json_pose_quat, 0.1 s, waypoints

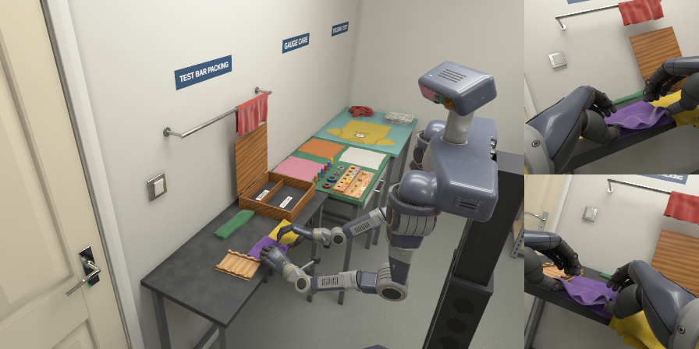R 560 -48 831, 64 46 -62, 70 0 72, 23, tips 15 27 124, 21 66 125, 4 66 125, -12 67 122, -28 68 109. L 561 49 832, 63 -48 -61, -69 1 -72, 24, tips 15 -28 124, 21 -66 125, 4 -66 125, -13 -67 122, -28 -69 109. Base. Camera 42 1067 1831, 43 -77 -48, -87 -49 1
{"right": {"position": [0.560, -0.048, 0.831], "rotation": [0.114, 0.569, 0.696, 0.423], "gripper": 0.023, "thumb": [0.015, 0.027, 0.124], "index": [0.021, 0.066, 0.125], "middle": [0.004, 0.066, 0.125], "ring": [-0.012, 0.067, 0.122], "little": [-0.028, 0.068, 0.109]}, "left": {"position": [0.561, 0.049, 0.832], "rotation": [0.108, -0.560, 0.702, -0.427], "gripper": 0.024, "thumb": [0.015, -0.028, 0.124], "index": [0.021, -0.066, 0.125], "middle": [0.004, -0.066, 0.125], "ring": [-0.013, -0.067, 0.122], "little": [-0.028, -0.069, 0.109]}, "base": [0.000, 0.000, 0.000]}

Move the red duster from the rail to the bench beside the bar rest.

{"right": {"position": [0.562, -0.047, 0.832], "gripper": 0.024, "middle": [0.004, 0.067, 0.125], "little": [-0.028, 0.069, 0.109]}, "left": {"position": [0.563, 0.049, 0.833], "thumb": [0.015, -0.027, 0.124], "index": [0.021, -0.067, 0.125]}}
